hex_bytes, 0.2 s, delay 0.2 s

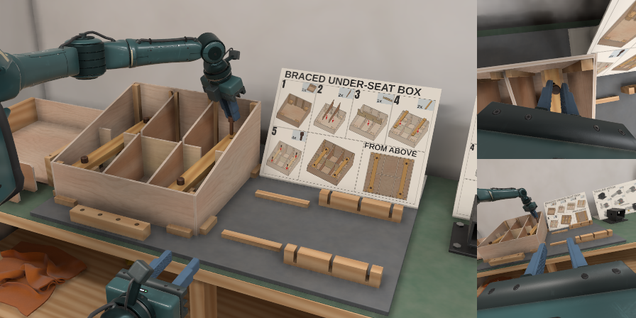R -90 541 724, 41 0 91, 91 0 -41, 40. L -12 544 1380, 26 93 27, 72 0 -69, 16. Base. Camera 723, 0 44 90, 100 -1 0

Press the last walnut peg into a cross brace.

800800800800800800A3C7D980285D800800800FEE800800800
